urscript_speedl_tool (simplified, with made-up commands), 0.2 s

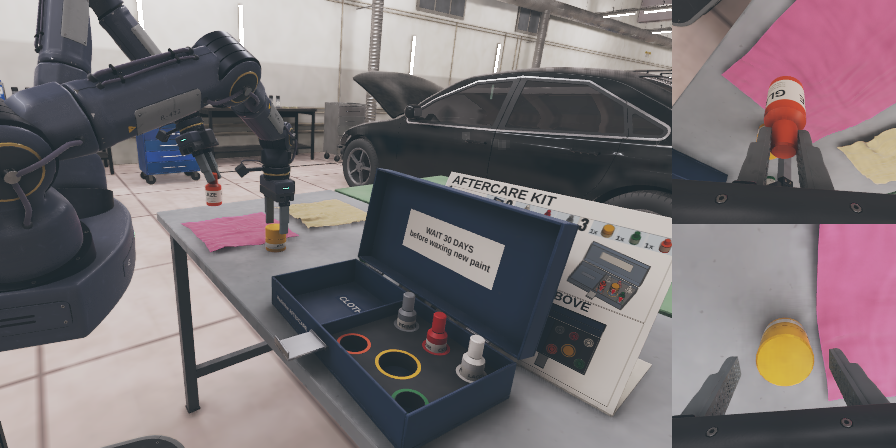R -140 333 973, 0 100 0, -52 0 86, 81. L -317 230 1040, 39 91 -10, 24 0 97, 22. Base. Camera 403, 1 32 95, 100 -4 0

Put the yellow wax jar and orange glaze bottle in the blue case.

right: speedl(in_tool([-0.001, 0.003, 0.069, 0.00, 0.00, 0.00]), a=5)
right: rq_move(66)
left: speedl(in_tool([0.000, 0.000, 0.000, 0.00, 0.00, 0.00]), a=5)
left: rq_move(255)
set_base([0.000, 0.000, 0.00])
